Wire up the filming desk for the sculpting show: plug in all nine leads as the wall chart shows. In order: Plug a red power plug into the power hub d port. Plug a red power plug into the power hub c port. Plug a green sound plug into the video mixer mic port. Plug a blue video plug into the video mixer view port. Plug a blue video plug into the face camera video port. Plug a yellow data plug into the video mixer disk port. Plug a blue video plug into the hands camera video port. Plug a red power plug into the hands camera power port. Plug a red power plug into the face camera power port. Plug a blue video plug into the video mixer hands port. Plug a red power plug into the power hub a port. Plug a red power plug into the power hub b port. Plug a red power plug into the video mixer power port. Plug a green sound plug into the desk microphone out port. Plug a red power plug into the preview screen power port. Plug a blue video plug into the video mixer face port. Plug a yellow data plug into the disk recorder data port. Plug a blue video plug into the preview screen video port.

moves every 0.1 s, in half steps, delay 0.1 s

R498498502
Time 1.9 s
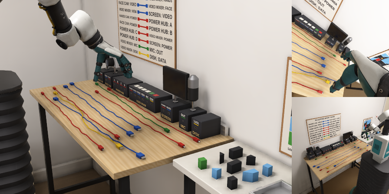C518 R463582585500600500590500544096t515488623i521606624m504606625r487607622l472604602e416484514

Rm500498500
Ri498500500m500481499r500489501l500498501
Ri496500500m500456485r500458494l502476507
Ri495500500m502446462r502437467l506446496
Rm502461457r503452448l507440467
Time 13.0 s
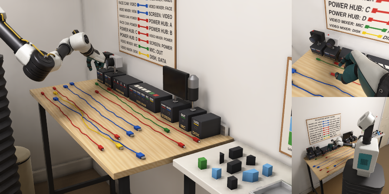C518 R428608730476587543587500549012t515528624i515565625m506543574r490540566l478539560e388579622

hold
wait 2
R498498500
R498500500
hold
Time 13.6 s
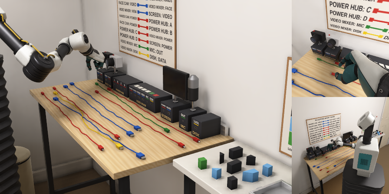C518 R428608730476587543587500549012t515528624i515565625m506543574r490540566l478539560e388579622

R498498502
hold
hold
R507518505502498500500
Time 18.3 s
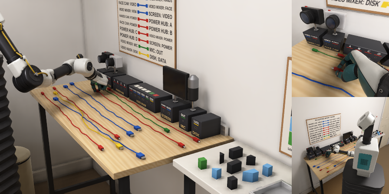C518 R430636737477587544589500546001t515534624i516557625m506544570r490540562l479539556e371595638

R509438482500550500500t501507498i501494498m500500497r500500497l500500498
R510450478500556500500t500508498i501492497m500500497l500501498
R512462478500560500500t500509498i501491497m500500497r500501498l500501498
R512472478498560500500t501511497i502490496m500500497
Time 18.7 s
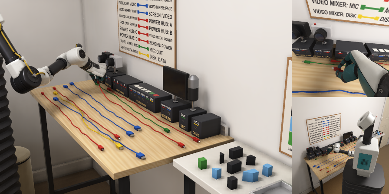C518 R432626733492587549599500517001t515534624i516557625m506544567r491540559l479539554e369597638

R514478477498560500500t501512496i502488496m500500497r499501498l500501498
R514482477498560500500t501513496m500501498
R516486477498560500500r499501499l500501499
R518490477500560500500i502487495m500501499r500502499l500501499
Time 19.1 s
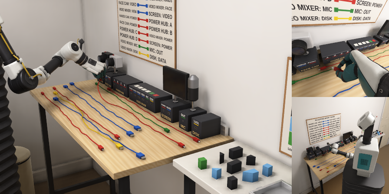C518 R436621728513587548596500473001t515535624i516557625m506544564r490541557l479541552e363600646

R520494476498560500500t502512496
R522498474498560500500
R526500473498560500500
R531508470498558500500
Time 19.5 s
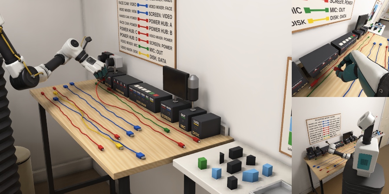C518 R443620721534587536572501431001t515535624i516557625m506545563r490542556l478542551e363599660

R541518469498550500500
R551536469498530500500t501508498i501491497
R554548474500512500500t501504499i501495499
R543548489t501506498i501494498m500500501l500500501
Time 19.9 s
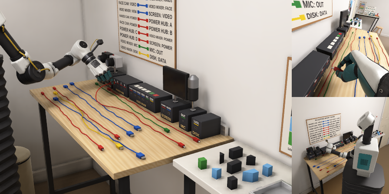C518 R453626715542588524549500413002t515535624i516557625m506545563r490543556l478542551e369595665

R524536500t501508497i501492497
R509514505t501509497i502491496
Ri501492497m500500499
Rt500505499i500495499
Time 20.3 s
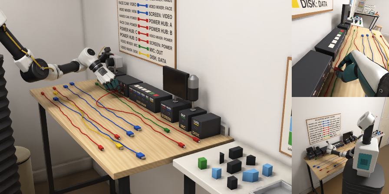C518 R458633715542587524548500413002t516535624i516557625m506545564r490543556l478542551e370594667

Rm500499501r500500501
Ri501495498
Rl501499501
hold
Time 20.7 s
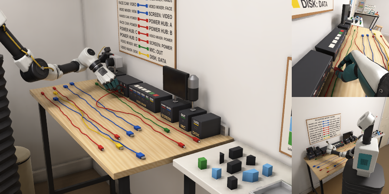C518 R458633715542587524549500413002t515534624i516557625m507544564r490543557l478542552e370594667

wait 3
R498496498
hold
R498494498
hold
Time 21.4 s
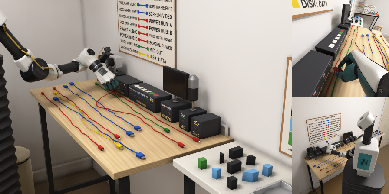C518 R458633714542587524549500413002t515534624i516557625m507544564r490543557l478541552e370594666

R498496498
hold
R500498500
R504498499
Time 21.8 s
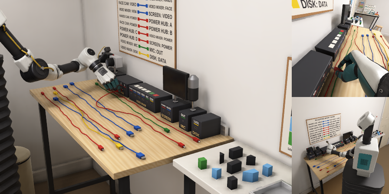C518 R458633714542587524549500413002t515534624i516557625m507544564r490543557l478541552e370594666

R506496501
hold
R502494502
R502496502
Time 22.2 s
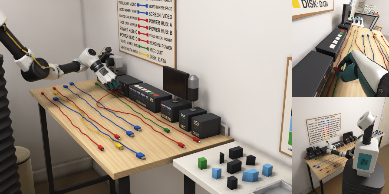C518 R459633715542587524549500413002t515534624i516557625m507544564r490543557l478541552e371593667

R505496503
R505496503
hold
Rt502506498m500500501
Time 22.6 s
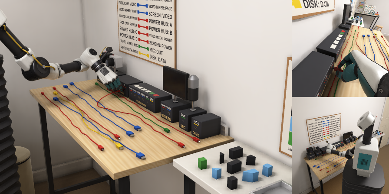C518 R461633715542587524549500413002t514534624i516557625m507544564r490543557l478541552e372592668

Rt503508498i501493498m500501500
Rt503509497i501492497m500500499r500500499l500501499
Rt503510497i502490497
Rt503511496i502489496m500500499
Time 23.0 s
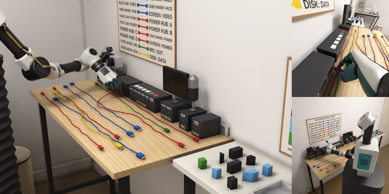C518 R461633715542587524549500413001t515535624i516557625m507545564r490542557l478541552e372592668

Rt503513496i502488496
Rm500500499
Rt503514496i502486495
R498498502500502500500t504522491i504477490
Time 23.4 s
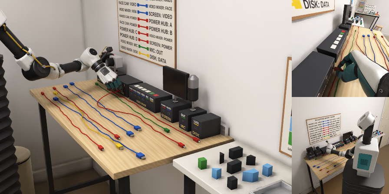C518 R461633715542587524549500413001t515536624i516557625m507545563r490542557l478542551e372592668

R499498504500506500500t504527487i505473486
R499498506500512500500t505528487i506472486
R502496510500516500500
R504498511500514500500
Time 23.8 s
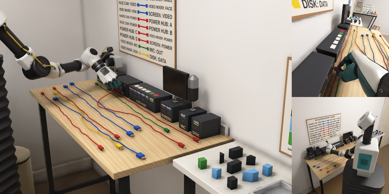C518 R461633716543587522545500411000t515537623i516557625m507545563r490542557l478542551e372592671

R508498513500510500500r499501499
R510498510
R512496510
R514498512502500498500
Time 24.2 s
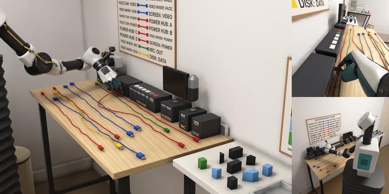C518 R462633717545588518537500407000t514537623i516557625m507545563r489543556l478542551e373588677

R514498512
hold
R510498510
hold
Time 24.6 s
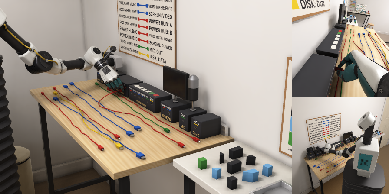C518 R463633717545588518537500407000t512538623i516558625m507545563r489543556l478542551e374588678

Rt509526488
Rt508522491i505474488
R505498505t504509497i502489496
R498498502t500499500i500501500
R496498501t500497500i500503500
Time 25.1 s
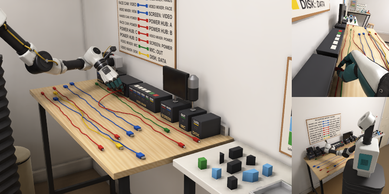C518 R463633717545587518537500407000t512537623i516559625m507545563r489543556l478542551e374588678

R496496501t500496500i499504500
R486478498t501492501i499506500m500500503r500498503l501498502
R471452497500498500500t502493501m500499504r500499503l500499503
R458436505500484500500t503495501m500499508r500498506l500498506
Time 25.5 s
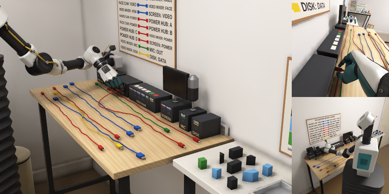C518 R461630717545587518538500407009t512531623i515565626m507544565r490542558l478541552e373589676

R453430520500464500500r500500504
R455444534500452500500r500500502l500500503
R461462543500450498500i500499500m499500502r500500502l501500502
R466480550500448498500m499500502
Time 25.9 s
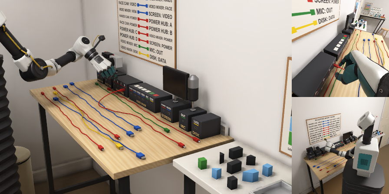C518 R452618723539587530561500421013t515527624i515567626m507543571r490541562l478540558e369594669

R469492554502448500500m500500502r500500502
R471502554502448500500m500500502r500500502l500500501
R473512553502448500500
R476530549502452500500r500499501
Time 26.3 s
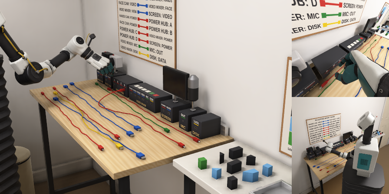C518 R445618735525587542586500449012t515527624i515566626m506543574r490541565l478539559e365597665

R481546542502460498500l501500500
R486552527502476498500
R492550514500490500500
R495534505
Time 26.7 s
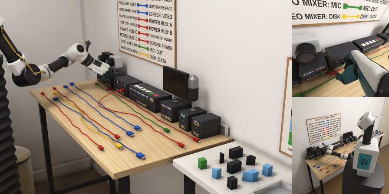C518 R442629743514587548596500472012t515527624i515566626m506543574r490540566l479539559e361599664

hold
hold
hold
hold
R505516507502494500500
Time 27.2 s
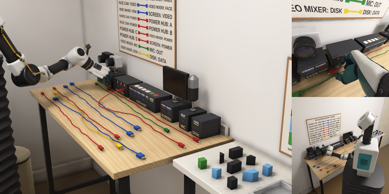C518 R441631743514587548596500472012t515527624i515566626m506543574r490540566l479539559e361599664

R511534514502488500500
R508538513500488500500
R503532508500490500500
R501520504
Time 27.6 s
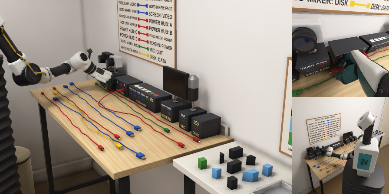C518 R443639746510587549598500480012t515527624i515566626m506543574r490540566l479539559e362598665

R498510498
R487502494
R478500488
R473496486
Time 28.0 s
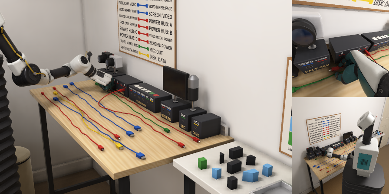C518 R442641745510587549598500480012t515527624i515566626m506543574r490540566l479539559e362598664

R473496486
R473496486
R476494488500498500500
R488480490500486500500
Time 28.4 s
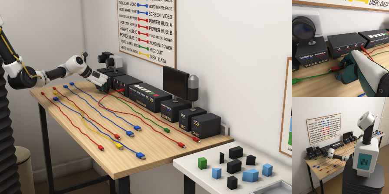C518 R436640742510586549598500481012t515527624i515566626m506543574r490540566l479539559e358601659

R499466494500472500500
R507464495500456500500
R509472494500446500500
R513476494500440500500
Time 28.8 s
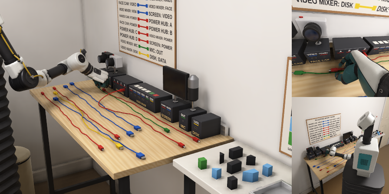C518 R437635741498587550600500504012t515527624i515566626m506543574r490540566l479539559e362600653

R513478494500442500500
R513478492500450500500
R511480492500460500500
R507486495500476500500
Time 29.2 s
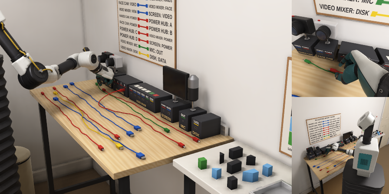C518 R439631739479587545591500542012t515527624i515566626m506543574r490540566l479539559e375594644

hold
R498496500
hold
hold
R493516517500502500500
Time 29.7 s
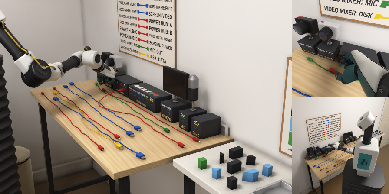C518 R440630739476587544588500548012t515527624i515566626m506543574r490540566l479539559e379591642

R489536532500504500500
R487542531500504500500
R491538520500504498500
R495526509
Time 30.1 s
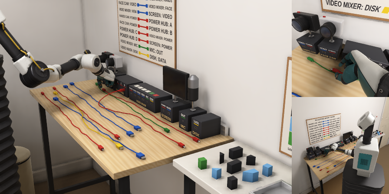C518 R438638744477587544589500546012t515527624i515566626m506543574r490540566l479539559e374594650

R496512503
R498502498
hold
hold
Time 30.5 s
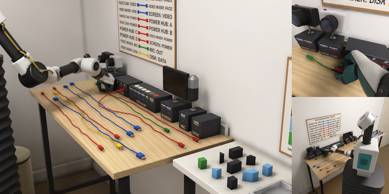C518 R438641745478587544589500545012t515527624i515566626m506543574r490540566l479539559e373595651

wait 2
Ri500500499
hold
Rt500500501
R498498500
Ri500500501
hold
Rt500506500i501490501
Ri500494500
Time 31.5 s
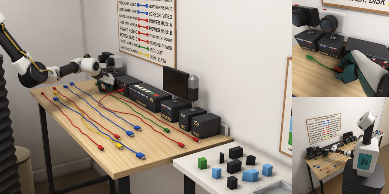C518 R438641745478587544589500545012t515528625i515566626m506543574r490540566l479539559e373595651

R498498500t500507499i501492499
Rt499502499i500495499
Rt499506498i501491498m500500499r500500499l500500499
Rt500508498i502490497m500500497r500500497l500500497
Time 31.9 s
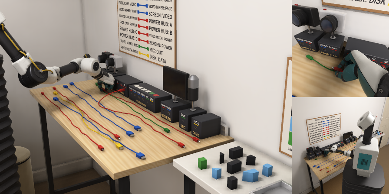C518 R438641745478587544589500545003t516533625i516558626m506543574r490540566l479539559e373595651

R498484498500502500500t499507498i501493497
R497462496500508500500t500507498i501493498m500500497r500500497l501500497
R499444492500520500500m500500497r500500497
R498440486500536500500m500500497l501501498
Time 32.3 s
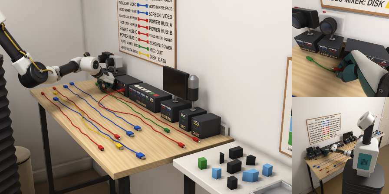C518 R438638744479587545590500543002t515533624i516556625m506543571r490540562l479539556e373595650

R499448482500548500500t500507498i501492497m500500497r500501498l500501498
R499460480500554500500t501509498i502491497m500500497r500501498l500501498
R501466480500558500500t501511497i502490496m500500497r500501497l500500498
R503474479500558500500t501512497i502488496m500500497l500501498
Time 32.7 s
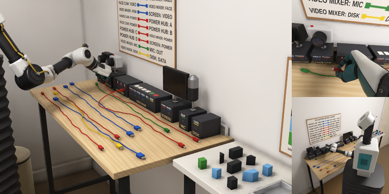C518 R439627741494587549599500513001t515533624i516556626m506544567r490541559l479540554e369597649

R503478479498558500500t501513496i502487495r500501498
R502484477498556500500t501514495i502486494m500501498l500501499
R504488477498558500500t501513496i502487495r500501499
R504490477498558500500r500501499
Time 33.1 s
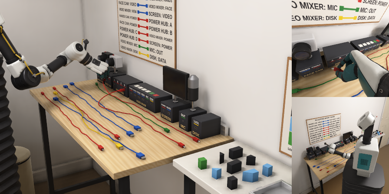C518 R440623736514587548596500471001t515534624i516556625m506544564r490542557l478541552e363599656

R504492477498558500500t502514496i503486495m500501499
R506496477498556500500
R510498476500556500500
R512504474500556500500t502513496i501486495
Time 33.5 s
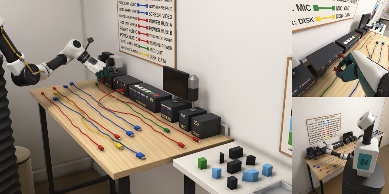C518 R443622730534587536572501431001t515534624i518556626m506545563r490543556l478542551e361597669

R521516470498546500500t502510497i500489496l500500499
R533532470498528500500t501506499i499494498
R539542477500514500500t501504499i499495498m500499502r500500501l501500501
R531542491m500499503r500499503l501499503
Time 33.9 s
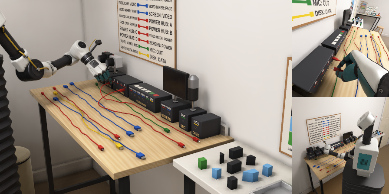C518 R448626724542587525551500414002t515534625i516556626m506545563r490543556l478542551e364595673

R518528501m500499504
Rt501506498i501494498
R498498500m500500501
hold
